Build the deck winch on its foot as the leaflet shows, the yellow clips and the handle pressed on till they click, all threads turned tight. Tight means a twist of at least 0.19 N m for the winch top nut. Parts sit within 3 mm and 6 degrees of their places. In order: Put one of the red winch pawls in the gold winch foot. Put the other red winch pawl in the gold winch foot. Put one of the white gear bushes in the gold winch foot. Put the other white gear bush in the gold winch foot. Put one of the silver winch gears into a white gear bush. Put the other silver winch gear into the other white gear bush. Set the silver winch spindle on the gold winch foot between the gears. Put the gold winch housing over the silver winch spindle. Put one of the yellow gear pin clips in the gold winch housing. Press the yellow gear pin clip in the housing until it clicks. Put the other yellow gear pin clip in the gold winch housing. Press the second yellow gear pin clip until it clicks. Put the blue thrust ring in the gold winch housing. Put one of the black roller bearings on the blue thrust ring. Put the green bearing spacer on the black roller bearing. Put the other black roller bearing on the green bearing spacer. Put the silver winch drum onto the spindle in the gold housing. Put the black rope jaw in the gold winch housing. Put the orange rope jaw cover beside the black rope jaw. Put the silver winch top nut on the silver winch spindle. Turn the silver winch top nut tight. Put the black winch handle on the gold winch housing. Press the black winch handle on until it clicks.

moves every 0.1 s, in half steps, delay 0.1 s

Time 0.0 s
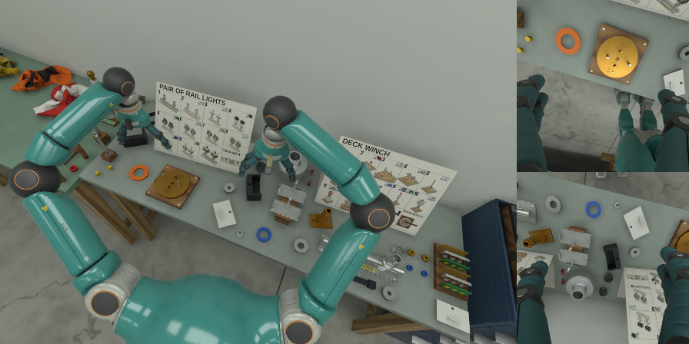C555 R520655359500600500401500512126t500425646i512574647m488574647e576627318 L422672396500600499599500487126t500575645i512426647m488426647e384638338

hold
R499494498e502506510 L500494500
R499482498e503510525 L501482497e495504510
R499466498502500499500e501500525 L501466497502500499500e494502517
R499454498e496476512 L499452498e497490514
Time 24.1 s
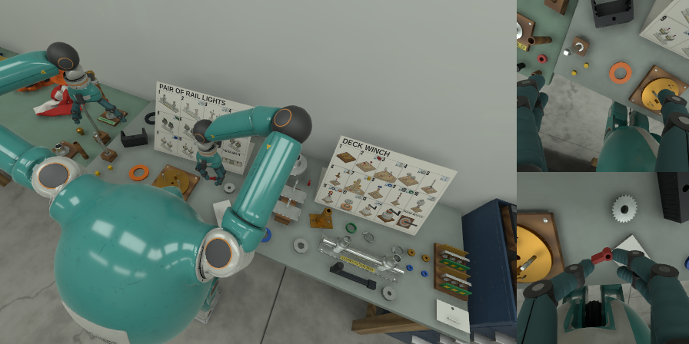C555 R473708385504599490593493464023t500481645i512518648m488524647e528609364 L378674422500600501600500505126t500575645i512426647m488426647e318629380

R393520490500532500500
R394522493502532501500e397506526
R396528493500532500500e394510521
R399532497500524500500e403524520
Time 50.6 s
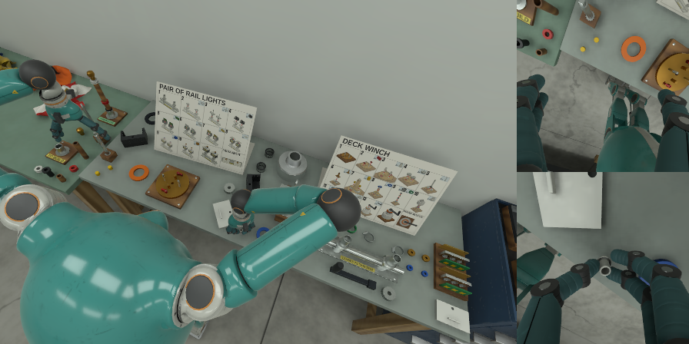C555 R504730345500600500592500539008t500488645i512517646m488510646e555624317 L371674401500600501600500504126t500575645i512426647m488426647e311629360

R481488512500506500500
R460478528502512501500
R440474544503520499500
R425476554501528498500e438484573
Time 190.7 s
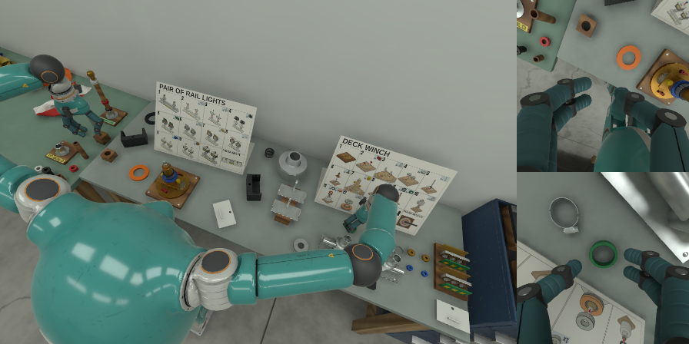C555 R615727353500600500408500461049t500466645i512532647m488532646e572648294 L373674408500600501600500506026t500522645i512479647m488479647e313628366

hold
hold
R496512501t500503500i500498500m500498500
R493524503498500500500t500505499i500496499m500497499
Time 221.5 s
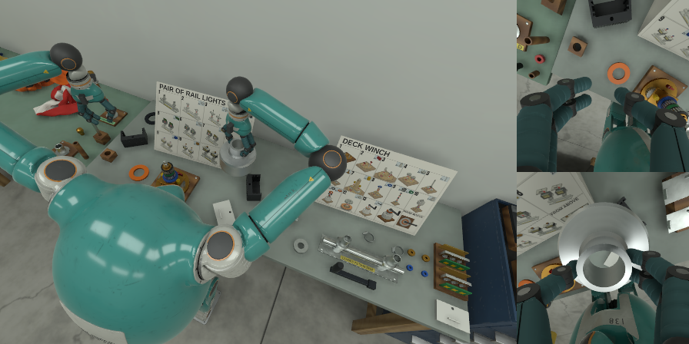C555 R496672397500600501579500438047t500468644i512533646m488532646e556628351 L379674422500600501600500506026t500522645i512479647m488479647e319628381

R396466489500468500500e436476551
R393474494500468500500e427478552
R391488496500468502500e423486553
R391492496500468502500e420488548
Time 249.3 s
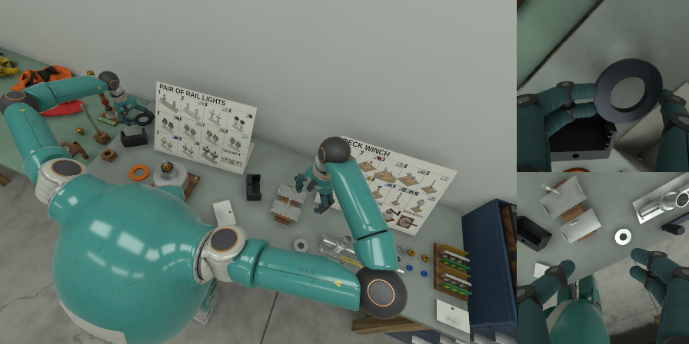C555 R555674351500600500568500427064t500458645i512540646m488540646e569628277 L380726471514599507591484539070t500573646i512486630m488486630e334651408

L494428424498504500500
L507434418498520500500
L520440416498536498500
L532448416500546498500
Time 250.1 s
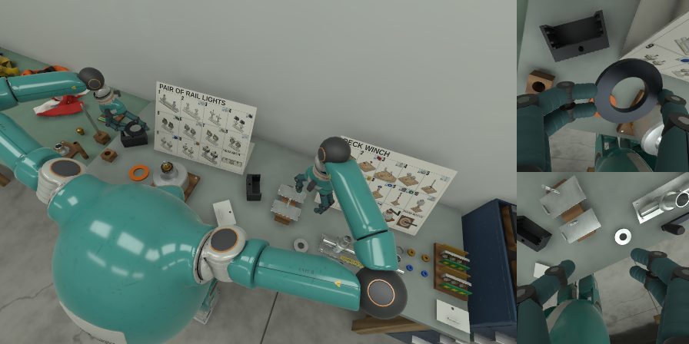C555 R555674351500600500568500427064t500458645i512540646m488540646e569628278 L389702436517599499598483493070t500573646i512486630m488486630e322635390

L562470420498554498500
L564472420498554498500
Re500502500 L567472423498554498500e528502538
L571474426498552498500e541504552
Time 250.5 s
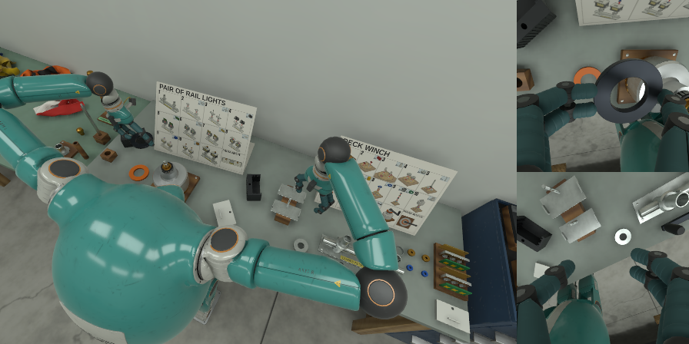C555 R555674351500600500568500427064t500458645i512540646m488540646e569628278 L403695418517598492588482455070t500573646i512486630m488486630e324635394

L576476429498552500500e555510565
L581484438498548500500e568514574
L581492450498540498500
L568504462498522500500
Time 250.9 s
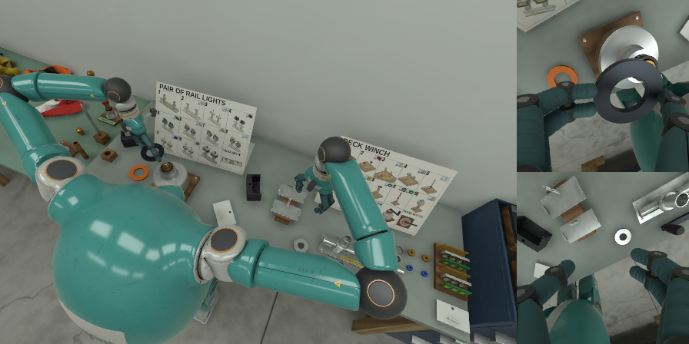C555 R555674351500600500568500427064t500458645i512540646m488540646e569628277 L419691404513598486565481427070t500573646i512487630m488486630e336637407

L551510475
L527524487498500498500
L509536496498500498500
L500540500
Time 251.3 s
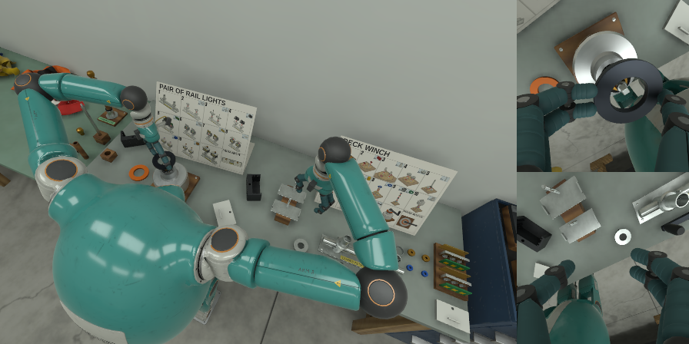C555 R556674351500600500568500427064t500458645i512540646m488540646e569628278 L429695399513598485561480423070t500573646i512487630m488486630e348640416

L500536500
L500522500
Lt500491503i500504499m500505498
hold
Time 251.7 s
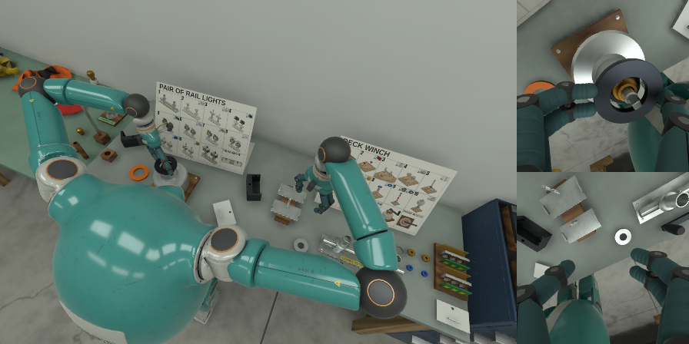C555 R556674351500600500568500427064t500458645i512540646m488540646e569628278 L429701399513598484560480423070t500573646i512486630m488486630e348644417

hold
L502504502502500502500
L501508504
L501508504502500502500
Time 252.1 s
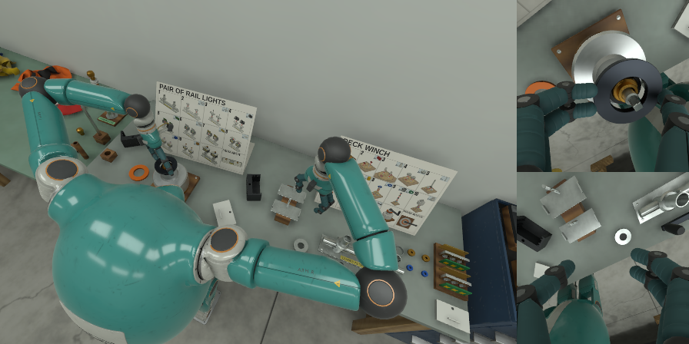C555 R555674351500600500568500427064t500458645i512540646m488540646e569628278 L429701399512598485561481423070t500573646i512486630m488486630e348644417

L500506502
L500504500
L500504498
hold
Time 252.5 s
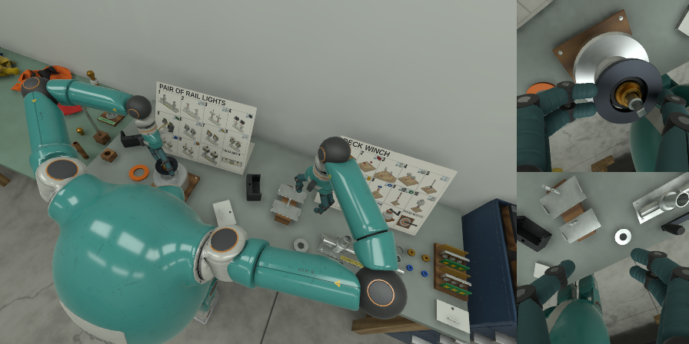C555 R555674351500600500568500427064t500458645i512540646m488540646e569628278 L429703400511598485561482423070t500573646i512486630m488486630e349645418

L500502498
L502502500
L502502502
L497502504
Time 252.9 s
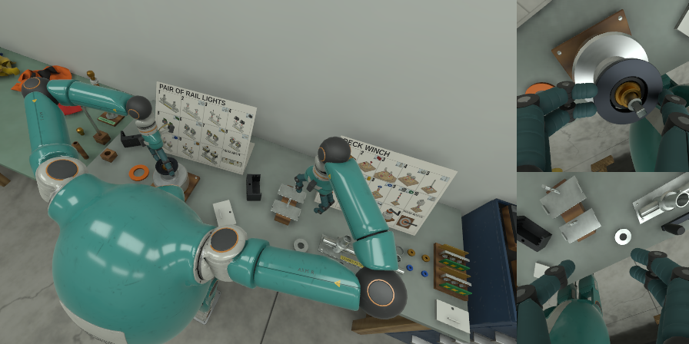C555 R555674351500600500568500427064t500458645i512540646m488540646e569628278 L429703400511598485561481423070t500574646i512486631m488486630e349645418

L496502501
L496502499
L499502496
L501502496
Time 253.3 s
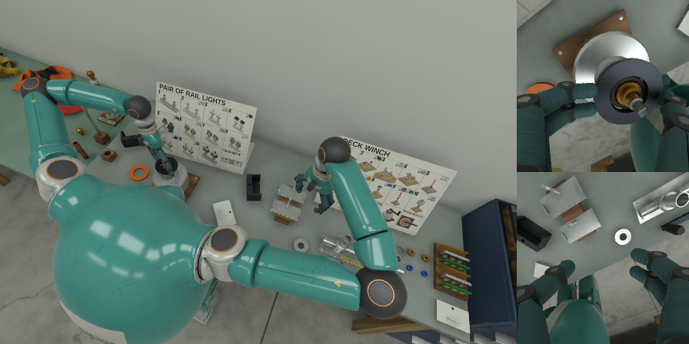C555 R555674351500600500568500427064t500458645i512540646m488540646e569628278 L429703400511598485561481423070t500574646i512487631m488487630e348645418

L504502499
L502504500
L500506502
Li500505497
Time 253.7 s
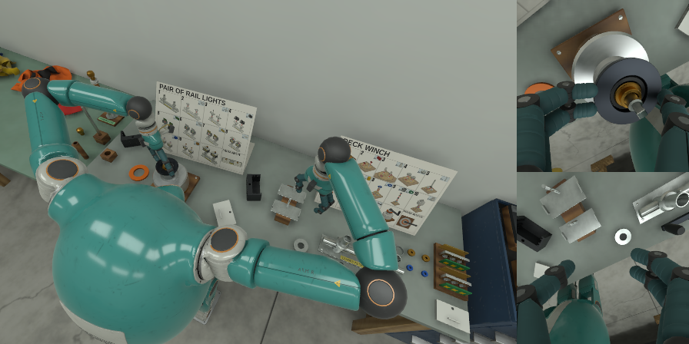C555 R555674351500600500568500427064t500458645i512540646m488540646e569628278 L429704400511598485561481423070t500573646i512487631m488487630e349645418

hold
hold
L500492500
L500486500
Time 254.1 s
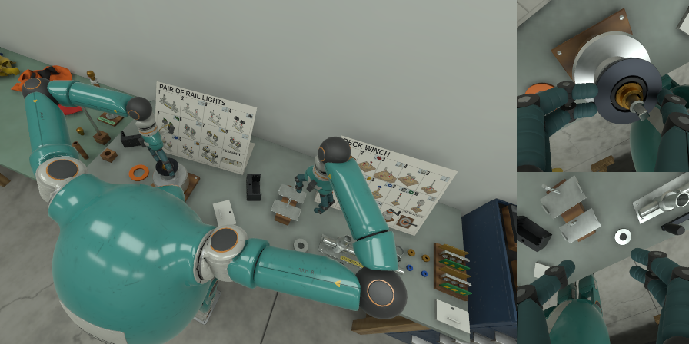C555 R555674351500600500568500427064t500458645i512540646m488540646e569628278 L429704400511598485561482423070t500573646i512487630m488487630e349645418

hold
L500496500
hold
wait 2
L498500500503500494500
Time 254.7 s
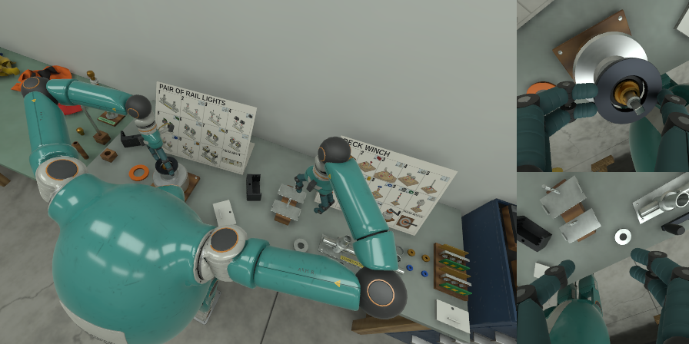C555 R555674351500600500568500427064t500458645i512540646m488540646e569628278 L429702400511598485561482423070t500573646i512487630m488487630e349645418

L496500497506500487500
L496502497
hold
L500504500
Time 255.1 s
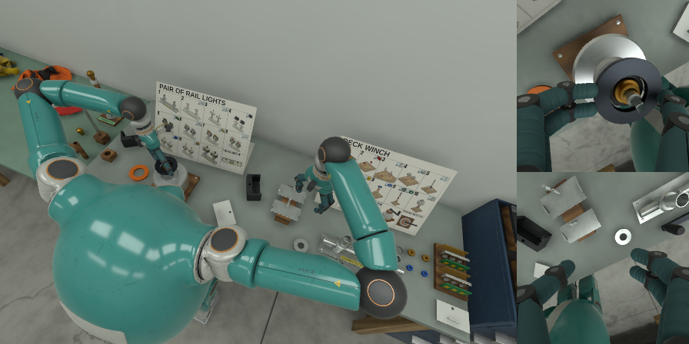C555 R555674351500600500568500427064t500458645i512540646m488540646e569628278 L428702400517598489560481422070t500573646i512487630m488487630e345644416

hold
L498502500t500491502m500504499
L498502500
hold
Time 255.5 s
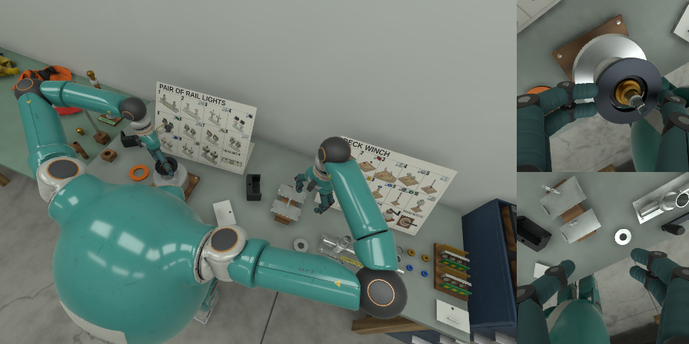C555 R556674351500600500568500427064t500458645i512540646m488540646e569628278 L428703400517598488560481422070t500573646i512487630m488487630e345645416

L502500498
L504500499
L506500503
L501500504
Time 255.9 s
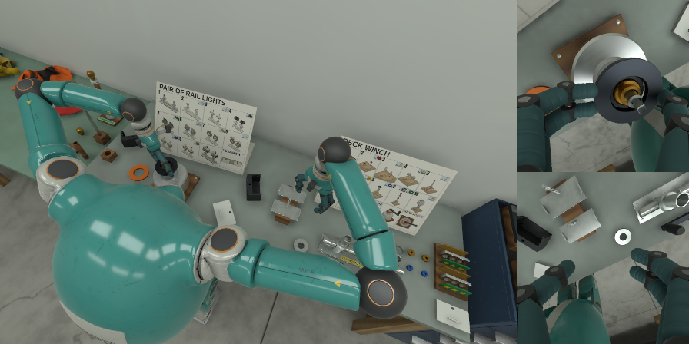C555 R555674351500600500568500427064t500458645i512540646m488540646e569628278 L429703399517598488560481422070t500573645i512487630m488487630e345645416

L497500506
L494500501
L494500497
L499500496
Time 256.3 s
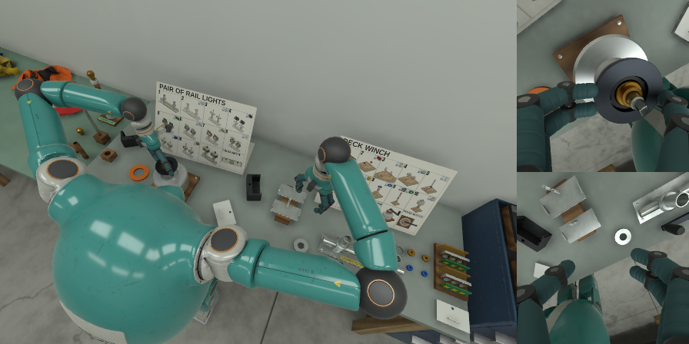C555 R555674351500600500568500427064t500458645i512540646m488540646e569628278 L428703400517598488560481422070t500574645i512487630m488487631e345645416

L503500496
L506500499
L506500503
L501500504
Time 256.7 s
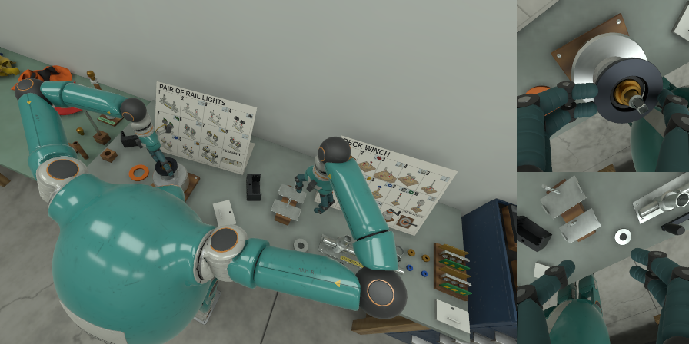C555 R555674351500600500568500427064t500458645i512540646m488540646e569628278 L429703399517598488560481422070t500573645i512487630m488487631e345645416

L497500504
L496500501
L494500499
L498500498
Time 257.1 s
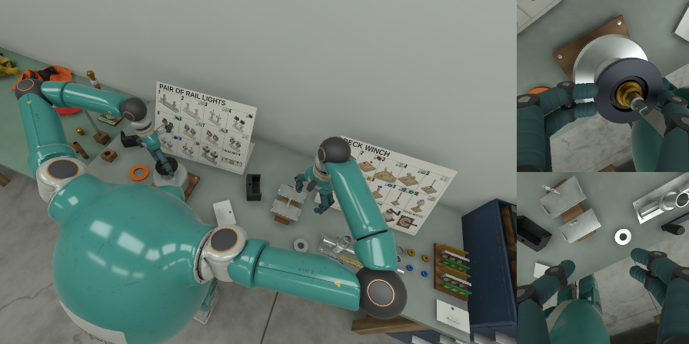C555 R555674351500600500568500427064t500458645i512540646m488540646e569628278 L428703400517598488560481422070t500573645i512487630m488487631e345645416

L502502498
hold
hold
L500500500
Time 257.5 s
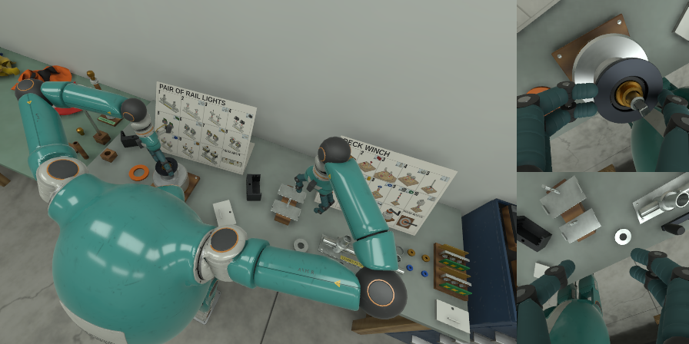C555 R555674351500600500568500427064t500458645i512540646m488540646e569628278 L428704400517598488560481422070t500573645i512487630m488487631e345645416

Lt500490503m500505498
Lt500487504i500506497m500506497
L500506500502500502500t500477505i500510495m500510495e507496503
L500512500503500507500t500474505i500511494m500511494e515498509
L500512498
L502506500
hold
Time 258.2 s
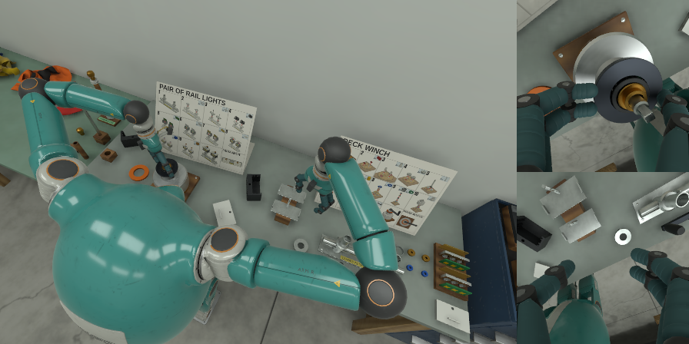C555 R556674351500600500568500427064t500458645i512540646m488540646e569628278 L428705400514599490560483422069t500572646i512487630m488487631e347645417

hold
hold
Lt500509497i500501500m500501500
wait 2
Lt500506497i500499500m500499500
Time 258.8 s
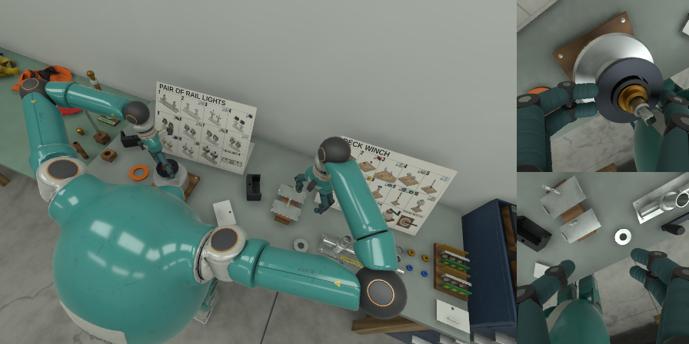C555 R555674351500600500568500427064t500458645i512540646m488540646e569628278 L429706400514598489560483422073t500577644i512488630m488488630e347645417

Lt500500499
Lt500498501
hold
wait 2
L495500503
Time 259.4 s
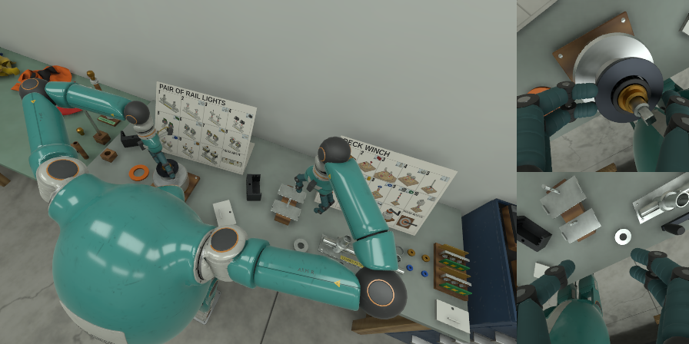C555 R555674351500600500568500427064t500458645i512540646m488540646e569628278 L429706400514598490560483422075t500579643i512487630m488487631e347645417

L492500509
hold
L497494504
L493474503
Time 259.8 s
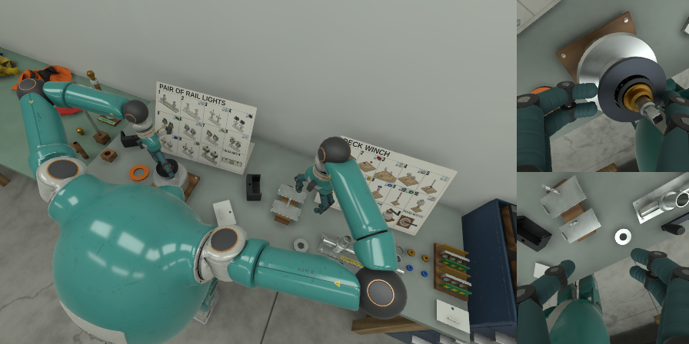C555 R555674351500600500568500427064t500458645i512540646m488540646e569628278 L427706401514598489560483422076t500579643i512487630m488487631e346645416

L482454507
L452456516500496500500
L422470524500492502500
L405498529498488502500
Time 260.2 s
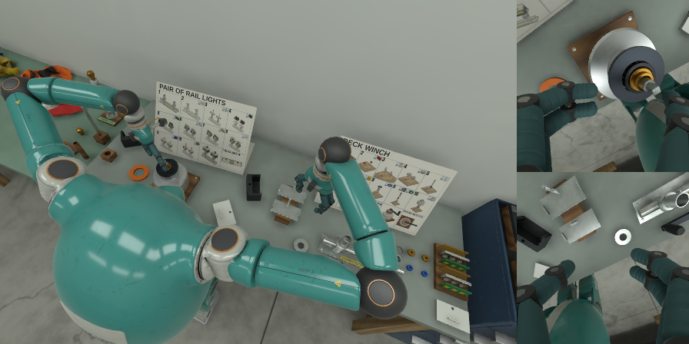C555 R556674351500600500568500427064t500458645i512540646m488540646e569628278 L420698403514599490562483423075t500579644i512487630m488487631e340641412

L402520533498484502500
L409542532499482504500
L417556529499482504500
L430574524497482504500
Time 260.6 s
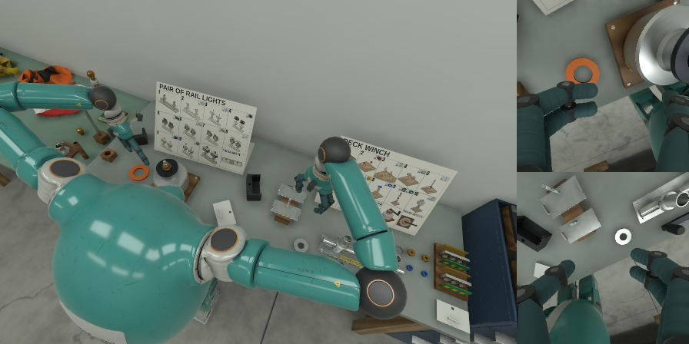C555 R555674351500600500568500427064t500458645i512540646m488540646e569628278 L400703410513599490571484431075t500579644i512487630m488487631e324636394

L444586518499484504500
L465594512500486502500
L480594509500490502500
L491580502
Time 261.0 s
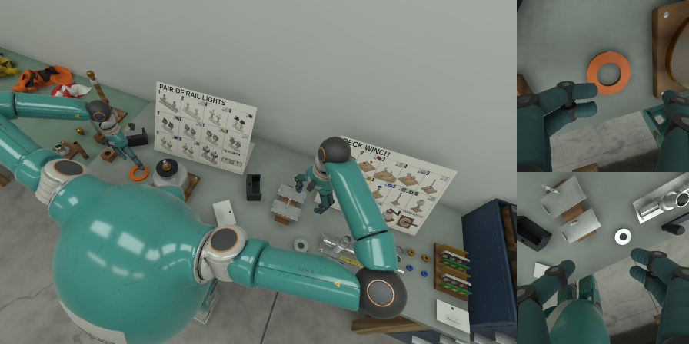C555 R555674351500600500568500427064t500458645i512540646m488540646e569628278 L390722413513599490578484440075t500579644i512487630m488487631e320636388

L498560500502498500500
L500534500
hold
L500500500500500500500
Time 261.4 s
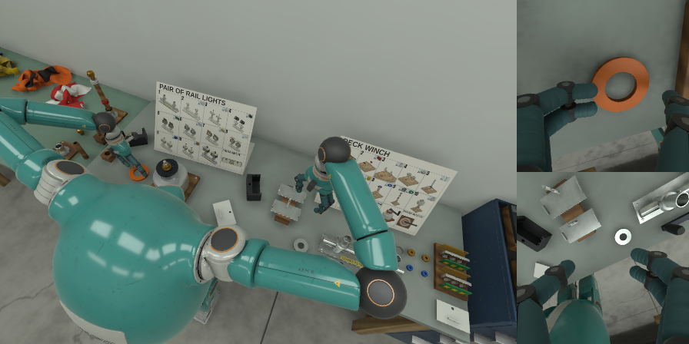C555 R555674351500600500568500427064t500458645i512540646m488540646e569628278 L389733413513599491579484441075t500579644i512487630m488487631e321642392

hold
L500500500
L495510503
L493520505
L493526503e503506507
L498528502e506504511
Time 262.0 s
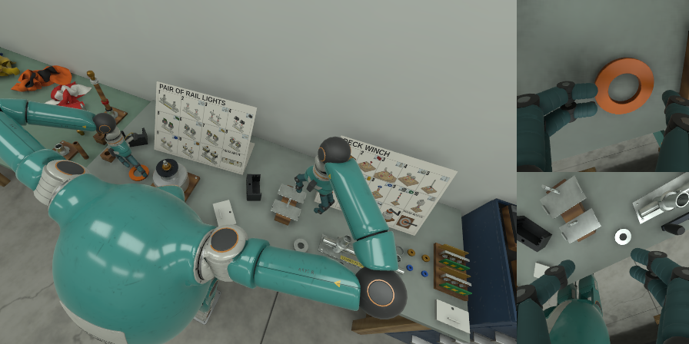C555 R555674351500600500568500427064t500458645i512540646m488540646e569628278 L389735414513599491579484441075t500579644i512487630m488487631e321643392

L500524502e504510511
L500520500
hold
hold
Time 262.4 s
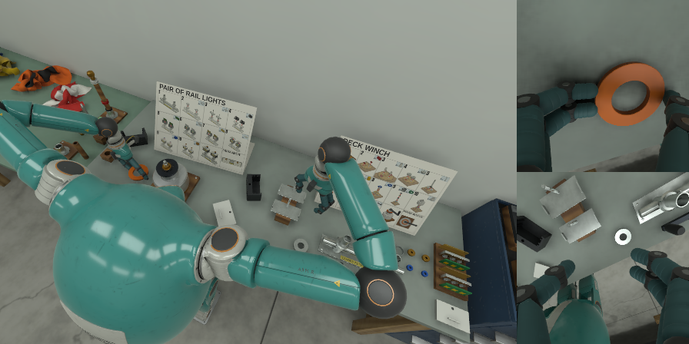C555 R556674351500600500568500427064t500458645i512540646m488540646e569628278 L388740414513599491579484441075t500579643i512487629m488488629e322645394

hold
hold
L500502498t500488502i500495501m500494501
L500500498t500484502
L500500500t500488502i500499501m500499501
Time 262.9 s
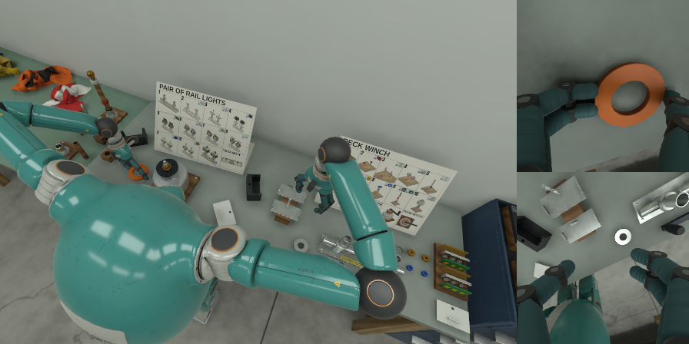C555 R556674351500600500568500427064t500458645i512540646m488540646e569628278 L388740414513599491579484441074t500578644i512487629m488487629e322645394

L498500502t500497503i500504500m500504500
Lt500495504i500508498m500508498
Lt500491505i500508497m500509497
Lm500507497
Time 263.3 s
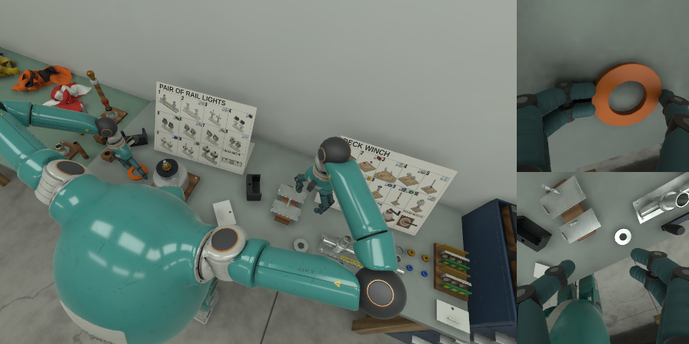C555 R555674351500600500568500427064t500458645i512540646m488540646e569628278 L388739414513599491579484441072t500574645i512486630m488486630e322644394

Lt500488504
hold
hold
L500494500
L500486500
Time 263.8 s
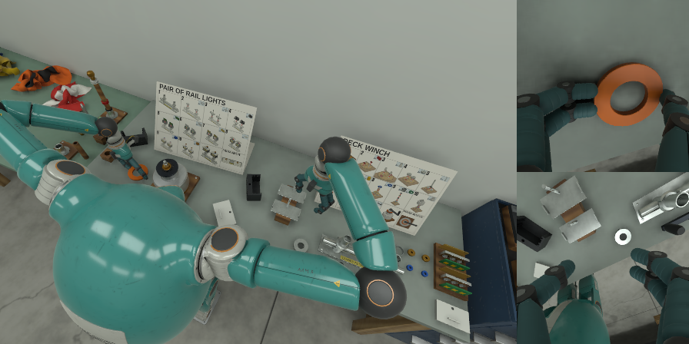C555 R555674351500600500568500427064t500458645i512540646m488540646e569628278 L388739414513599490579484441071t500575645i512487630m488487630e322644394

L500480500
L500478498
L500484500
hold
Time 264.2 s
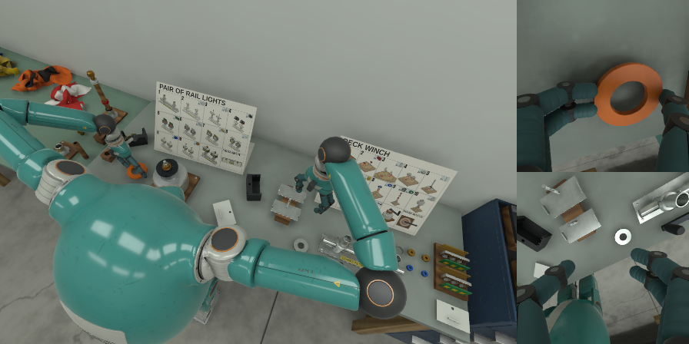C555 R555674351500600500568500427064t500458645i512540646m488540646e569628278 L388735414513599491579484441071t500575645i512487630m488487630e321642393

hold
hold
L500476500
L500450500
L502426498
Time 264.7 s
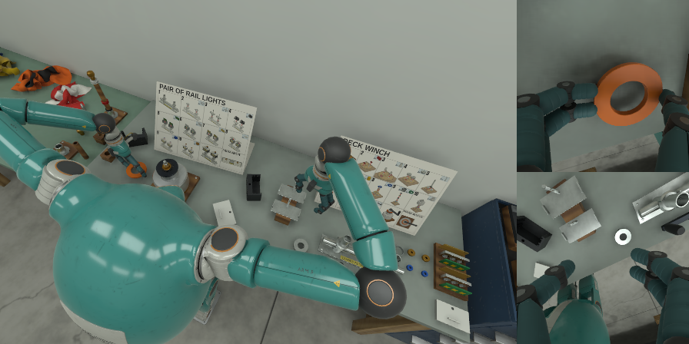C555 R555674351500600500568500427064t500458645i512540646m488540646e569628278 L388733414513599491579484441071t500575645i512487630m488487630e321641392

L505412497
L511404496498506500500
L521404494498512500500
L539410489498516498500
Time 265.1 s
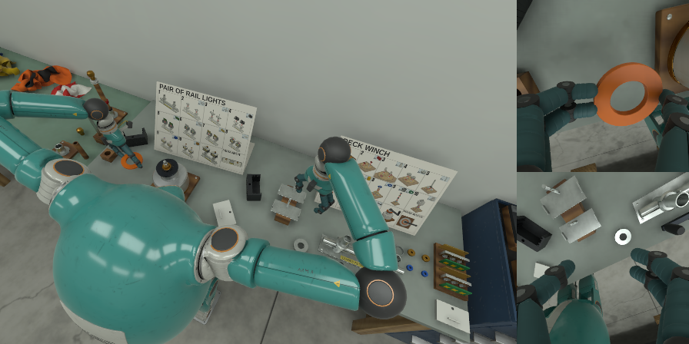C555 R555674351500600500568500427064t500458645i512540646m488540646e569628278 L389715413513599491578484440071t500575645i512487630m488487630e319634386

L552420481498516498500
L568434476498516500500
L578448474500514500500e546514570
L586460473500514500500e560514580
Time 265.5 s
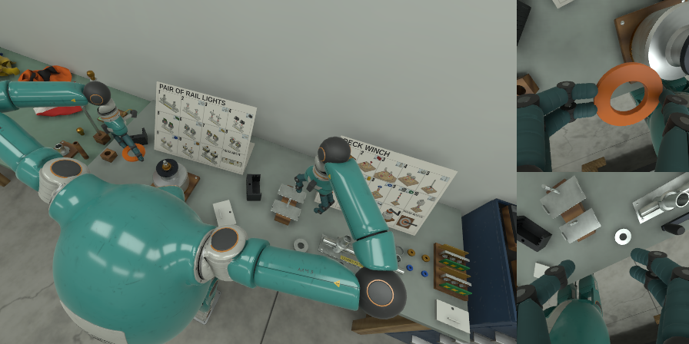C555 R555674351500600500568500427064t500458645i512540646m488540646e569628278 L400698410512599489570483431071t500575645i512487630m488487630e323634392

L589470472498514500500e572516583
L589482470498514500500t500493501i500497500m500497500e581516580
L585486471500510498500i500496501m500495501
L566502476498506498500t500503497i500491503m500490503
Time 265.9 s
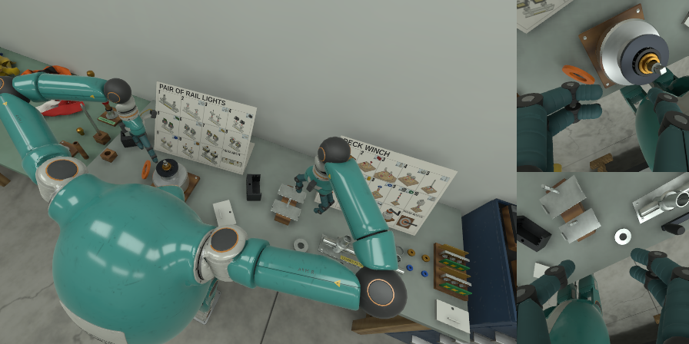C555 R555674351500600500568500427064t500458645i512540646m488540646e569628278 L418691404511599487563483424055t500563649i512491628m488492627e338637409

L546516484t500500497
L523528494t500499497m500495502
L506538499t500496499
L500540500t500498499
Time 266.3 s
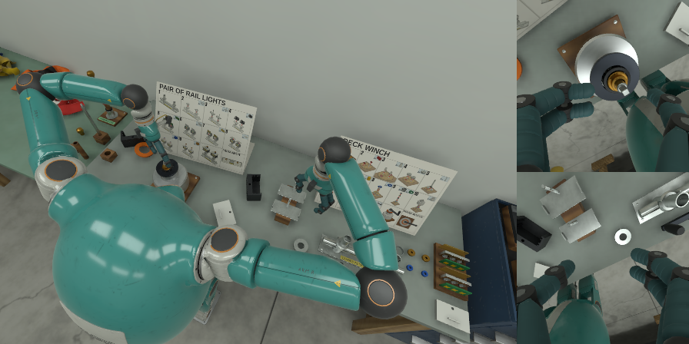C555 R556674351500600500568500427064t500458645i512540646m488540646e569628278 L429694400511598486561482423061t500561646i512483630m488483630e349641417

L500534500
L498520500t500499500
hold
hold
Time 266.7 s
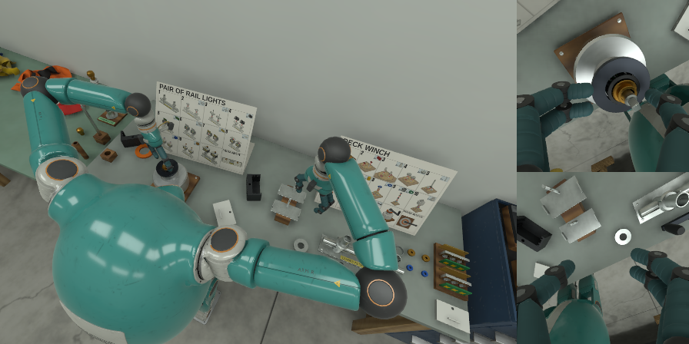C555 R555674351500600500568500427064t500458645i512540646m488540646e569628278 L429700400512598486561482423060t500559645i512482630m488482630e349644418

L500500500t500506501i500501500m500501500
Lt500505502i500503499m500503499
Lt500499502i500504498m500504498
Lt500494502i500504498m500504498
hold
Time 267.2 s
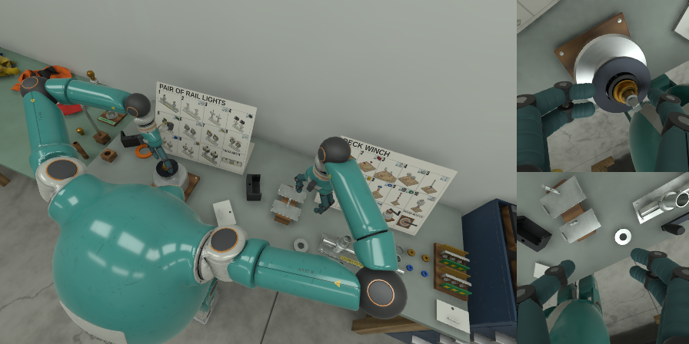C555 R555674351500600500568500427064t500458645i512540646m488540646e569628278 L429700400512598486561482423059t500562648i512485629m488485629e349644418

hold
hold
Lt500499500
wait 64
Lt500512498
hold
Lt500512497
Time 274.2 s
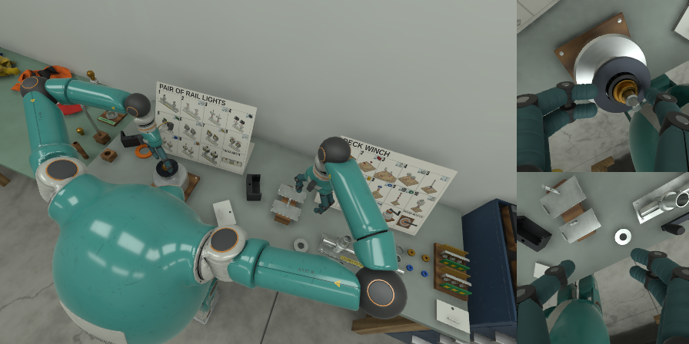C555 R555674351500600500568500427064t500458645i512540646m488540646e569628278 L429700400512598486561482423058t500562648i512487628m488487628e349644418

Lt500509498
Lt500508498
Lt500506498
Lt500506498
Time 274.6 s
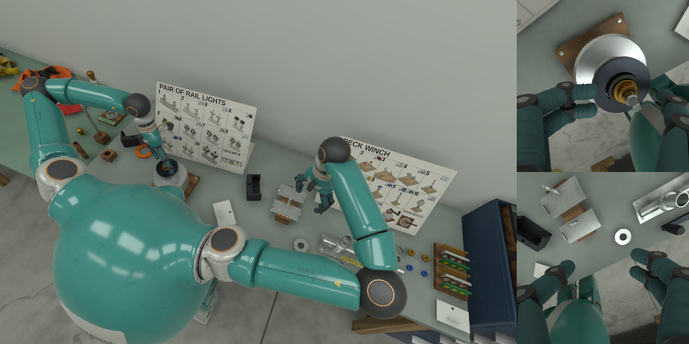C555 R555674351500600500568500427064t500458645i512540646m488540646e569628278 L429700400512598486561482423071t500575645i512487628m488487628e349644418

hold
hold
L488498522500480500500
L473496546500458500500
L462494560500444502500
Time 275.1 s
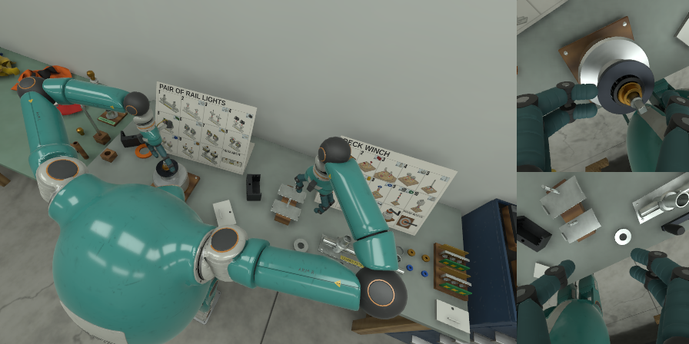C555 R556674351500600500568500427064t500458645i512540646m488540646e569628278 L427700404513598487568482429075t500579643i512487628m488487628e347644417

L457494565500436502500
L454498563502430500500
L447506555502428500500e453480455
L439514546500430502500e452476450
